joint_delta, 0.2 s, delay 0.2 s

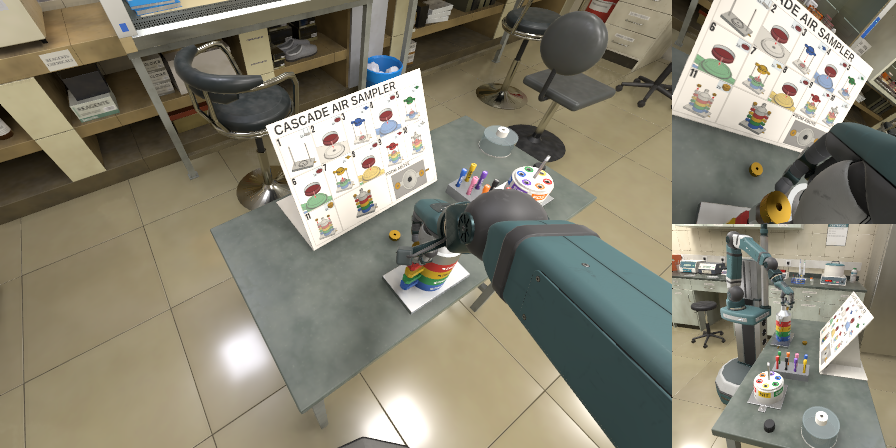R joints -71 1 114 28 0, 203 471 976, 0 0 -100, 32 95 0, 17, tips 13 25 124, 16 70 125, 7 44 70. Torso joints 477. Base. Head 70 52. Camera -34 244 1422, 21 58 -79, 94 -34 0

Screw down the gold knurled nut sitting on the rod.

R501500500500500485t488512499i513488499m500500499 B500500500
